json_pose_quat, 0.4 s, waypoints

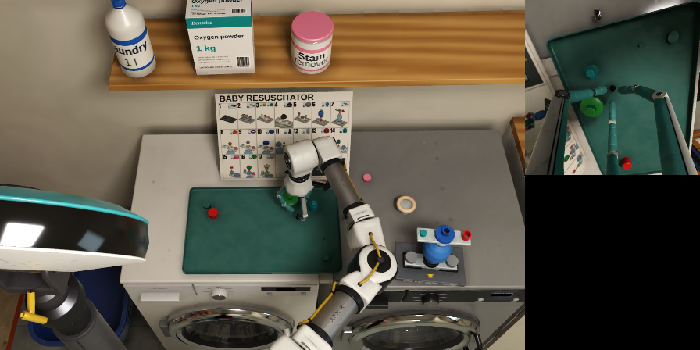R 640 -278 50, -1 0 -100, -75 66 0, 25, tips 0 -19 200, 16 10 199, -16 10 200. Base. Camera -194 -260 1564, 54 5 -84, 4 -100 -4
{"arm": {"position": [0.640, -0.278, 0.050], "rotation": [0.002, 0.413, -0.911, -0.002], "gripper": 0.025, "thumb": [0.000, -0.019, 0.200], "index": [0.016, 0.010, 0.199], "middle": [-0.016, 0.010, 0.200]}, "base": [0.000, 0.000, 0.000]}

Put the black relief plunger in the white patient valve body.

{"arm": {"position": [0.639, -0.279, 0.028], "rotation": [0.001, 0.412, -0.911, -0.002], "index": [0.017, 0.010, 0.199], "middle": [-0.016, 0.010, 0.199]}}
